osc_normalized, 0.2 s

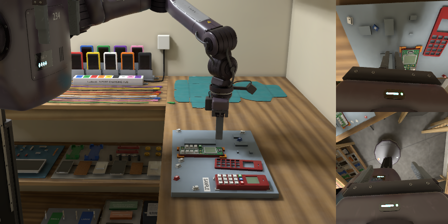R 230 -105 401, 0 0 -100, 0 -100 0, 110. L 499 308 54, -1 0 -100, 15 -99 0, 14. Base. Camera 697 -893 530, -27 91 -32, 96 29 0

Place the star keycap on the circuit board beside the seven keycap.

[0.000, 0.000, 0.000, 0.000, 0.000, 0.000, -1.00, 0.132, 0.290, -0.002, -0.002, -0.007, -0.099, 0.74, 0.000, 0.000, 0.000]
